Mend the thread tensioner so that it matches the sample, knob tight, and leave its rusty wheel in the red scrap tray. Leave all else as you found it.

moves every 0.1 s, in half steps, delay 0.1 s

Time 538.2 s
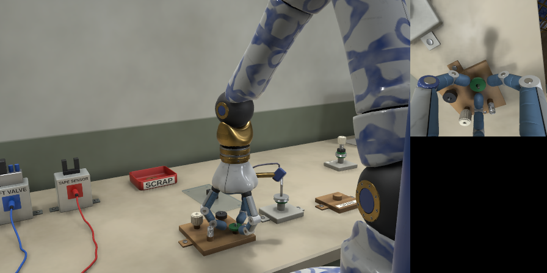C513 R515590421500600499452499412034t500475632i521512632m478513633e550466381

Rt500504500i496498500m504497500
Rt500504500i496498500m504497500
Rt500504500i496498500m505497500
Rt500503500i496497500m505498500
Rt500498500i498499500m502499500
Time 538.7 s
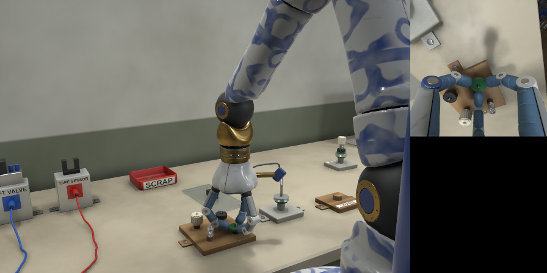C513 R515590421500600500452500412026t500479632i518511632m482510633e550466381

Rt500501499i497498498m503498497
Rt500502498i496498497m504498496
Rt500504498i495497497m505498497
hold
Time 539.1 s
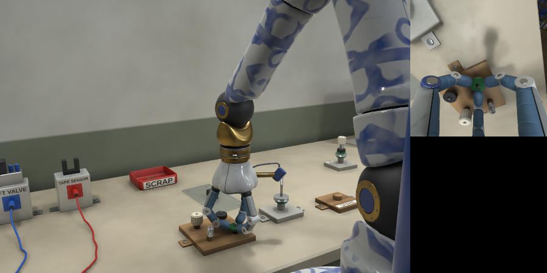C513 R515590421500600500452500412023t500479632i517509632m484509632e550466381

Rm504497499
Rt500504498i495497497m505497498
Rt500505498i494496497m505496497
R500498500
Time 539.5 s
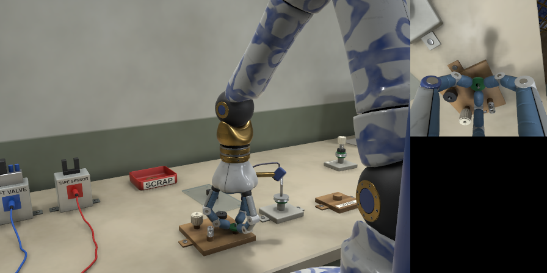C513 R515590421500600500452500412022t500479632i516509632m484509632e551466381

R500484500t500506497i493495495m507495496
R500468500
R500456500t500507496i491495494m508495495
R503448502
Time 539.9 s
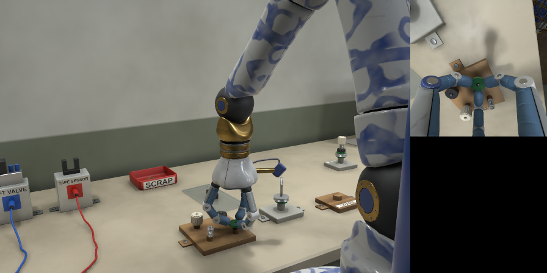C513 R515588421500600500452500412022t500479632i516509632m484509632e551465379

R515436513500496500500
R530426526500490500500
R548432543500486500500
R563446557498484499500
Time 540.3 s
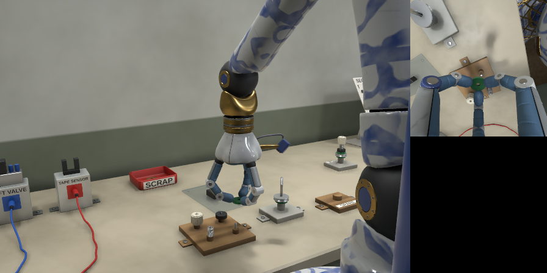C513 R518574424499600500455500411022t500479632i516509632m484509632e554462370

R573464563498482499500
R578480567501482498500
R576496569501484498500i492494494m507494495
R573510563501484498500
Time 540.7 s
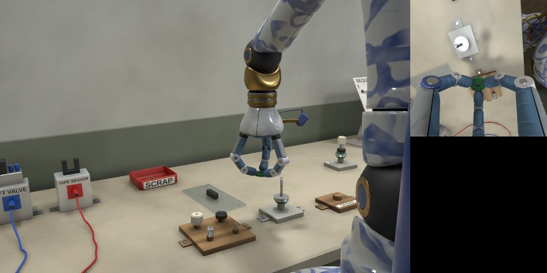C513 R530566434499600499464499407022t500479632i516509632m484509632e558462371

R554524548501486498500
R534528529501490498500
R514520512
hold
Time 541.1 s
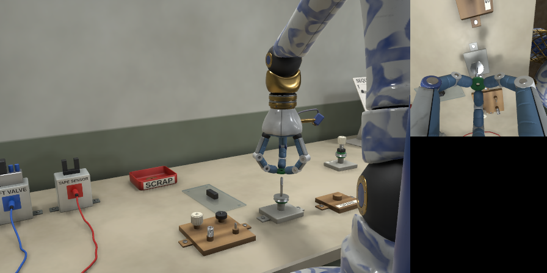C513 R543570446500600499475499403022t500479632i516509632m484509632e561465379

hold
hold
hold
hold
R498502499
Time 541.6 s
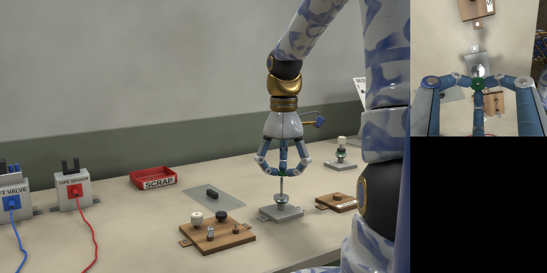C513 R544571447500600500476500403022t500479632i516509632m484509632e561465380

R497506500
R497510500
R500510500
R501512498
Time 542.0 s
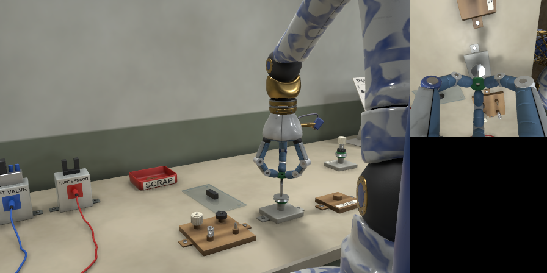C513 R543572447500600500475500403022t500479632i516509632m484509632e561465380

R500512500m506493496
R500508500
R500504500
hold
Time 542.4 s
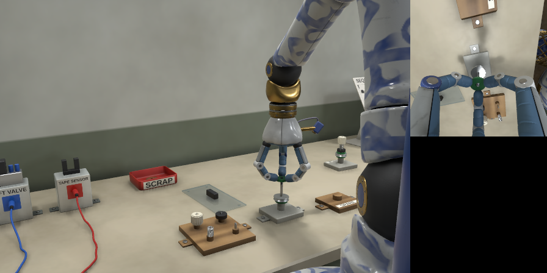C513 R543574447500600500476500403022t500479632i516509632m484508633e561466381

hold
R500500500
R500510500
R500524500i492493495m508496495
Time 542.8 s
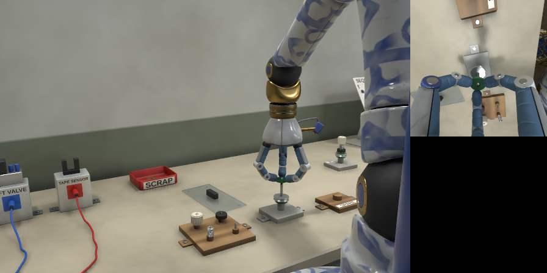C513 R543574447500600500476500403022t500479632i516509632m483506633e561466382

R500532500
R500532500
R500530500
R500526500t500506497i494495496m507498496
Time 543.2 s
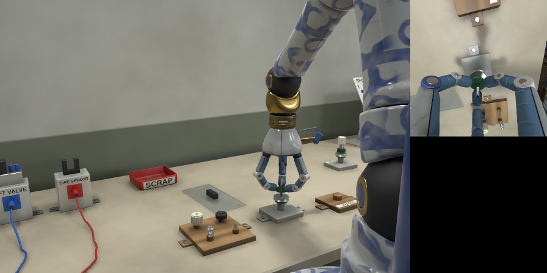C513 R543581447500600500475500403022t500479632i516509632m483506633e562467385

R500516500t500502499i498498499m502499499
R500506500t500499500i501500500m499500500
Rt500498500i501501500m498500500
Rt500497500i502501500m498501500
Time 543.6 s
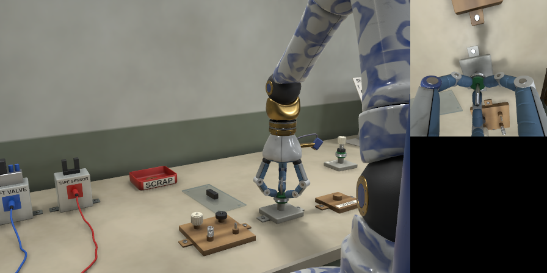C513 R543583447500600500476500403022t500479632i516509633m483507633e562468387

Rt500497500i503502500m497502500
Rt500499500i503502500m497503500
Rm498503500
R500496500t500501500m499503500
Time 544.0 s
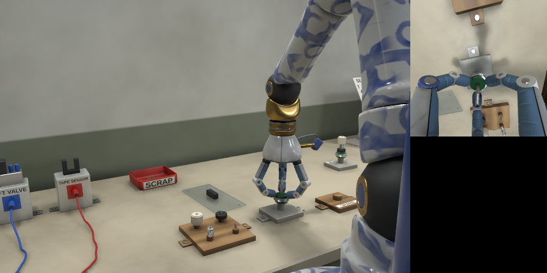C513 R543584447500600500475500403029t500476632i519510633m480508633e562468387

R500482500m500502500
R500464500
R500454500
R500452500
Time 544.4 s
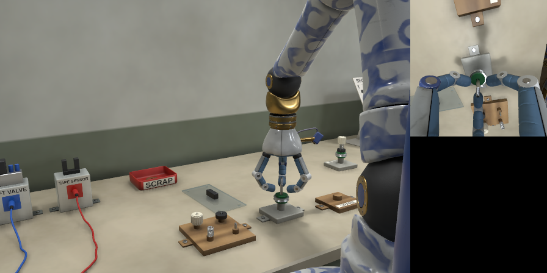C513 R543579447500600500476500403030t500477632i520511633m480511633e562467385

R497452498
R489456495499502502500
R462470485499508502500
R433486477500514500500
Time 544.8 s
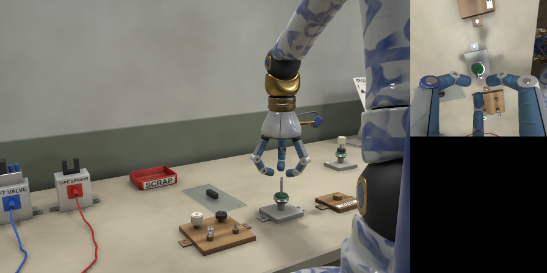C513 R542569446500600500474500403030t500477632i520511633m480511633e561465379

R410504468500518500500
R402518465500520500500
R402532465500520500500
R407542466499520502500
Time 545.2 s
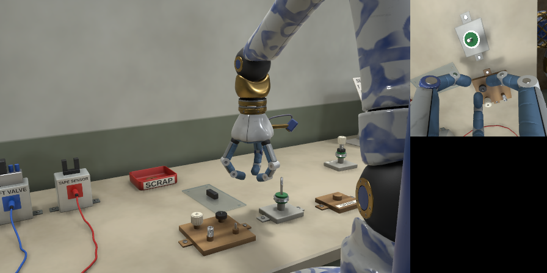C513 R523571440500600500462500408030t500477632i520511633m480511633e556464378

R420552471499518502500
R440558477499514502500
R466554489
R490544498
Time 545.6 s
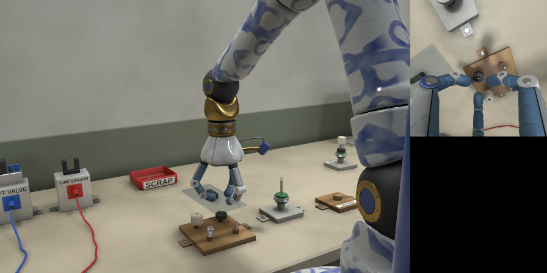C513 R509581435500600500452500412030t500477632i520511633m480511633e549468384

R500526500
hold
hold
hold
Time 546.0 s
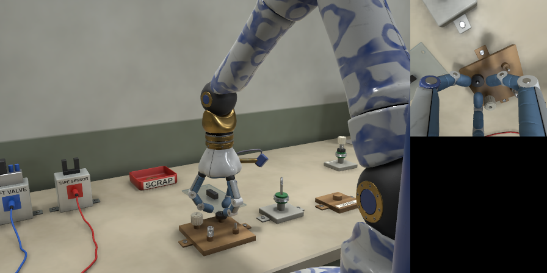C513 R508587434500600499452499413030t500477632i520511633m480511633e548470388

hold
R500508500
R500516500t500503500i497499500m503499500
R500514500t500505500i495498500m505498500
R501506498
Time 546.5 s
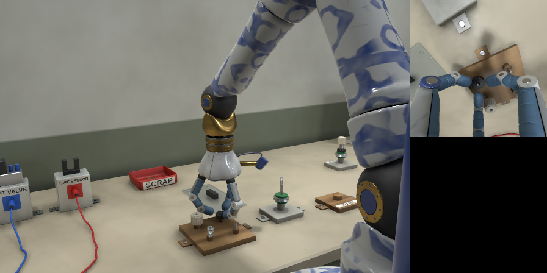C513 R508589434500600499451499413028t500479632i519511633m481511633e547470389

Rt500504500i496498500m505498500
Rt500499500i499499499m501499499
R500500500t500501498i497498497m504498497
Rt500502498i497498497
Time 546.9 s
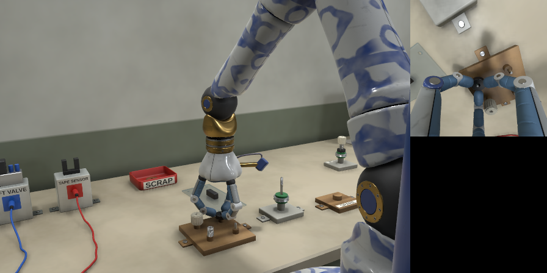C513 R508589434500600500452500413021t500481633i515509632m484509633e547470389

Rt500503499i496498499m504498498
Rt500504499i496498498m504497498
Rt500504498i495497497m505497497
Rt500505498i494496497m506496497
R500498500t500504498
R500486500
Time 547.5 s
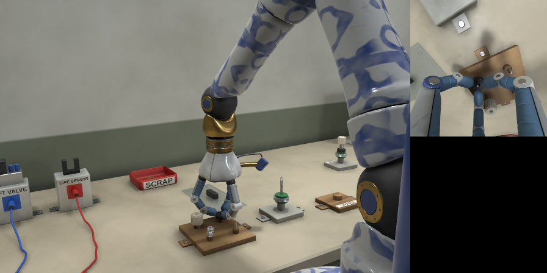C513 R508589434500600500452500413019t500481632i515508632m485509632e547470389

R500470500
R503454500
R506446502500498500500
R523436509500494500500
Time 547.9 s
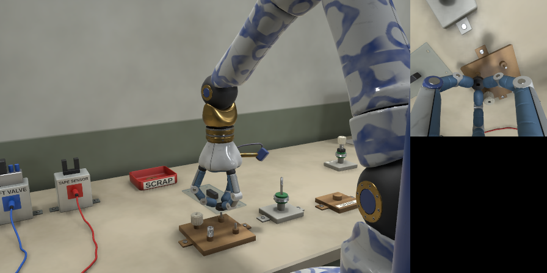C513 R508583434500600500452500413019t500481632i515508633m485508633e549468386

R542428517500490500500
R563434522500486500500
R578448528500484500500t500506496i493496495m507496495
R587466532498482499500i492496494m508495494
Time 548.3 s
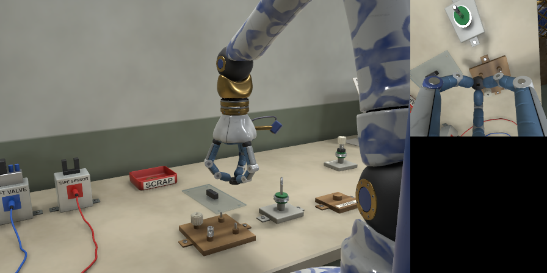C513 R518569438499600500459500409019t500481632i515508633m485508633e553464378

R591478535500484497500i492495494
R591494535501484498500i493496495m507496495
R586508531501484498500t500505497m506496496
R565522522500486500500i494496496
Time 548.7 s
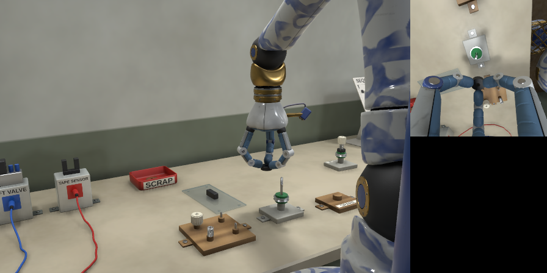C513 R534565444500600500469500405019t500481632i515508632m485508633e559463376

R538528515500490500500i494497496
R517518507
hold
R501500498
